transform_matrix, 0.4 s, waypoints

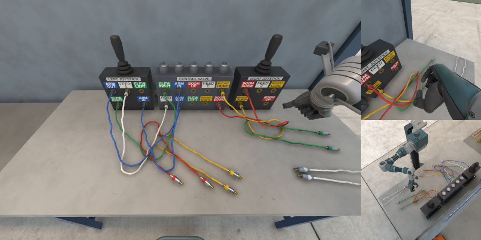R 493 -384 189, 46 24 -85, 18 -97 -18, 12, tips 17 28 107, 17 66 108, 6 43 74, -10 41 66, -21 39 60. Base. Head 0 47. Camera 131 -5 516, 68 0 -73, 0 -100 0
matrix: 0.870 0.176 0.461 0.493 0.069 -0.968 0.241 -0.384 0.489 -0.178 -0.854 0.189; gripper: 0.012; thumb: 0.017 0.028 0.107; index: 0.017 0.066 0.108; middle: 0.006 0.043 0.074; ring: -0.010 0.041 0.066; little: -0.021 0.039 0.060
base: 0.000 0.000 0.000
head: 0.000 0.821

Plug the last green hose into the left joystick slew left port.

matrix: 0.870 0.177 0.461 0.493 0.070 -0.968 0.241 -0.383 0.489 -0.177 -0.854 0.189; ring: -0.010 0.041 0.065
base: 0.000 -0.078 0.000
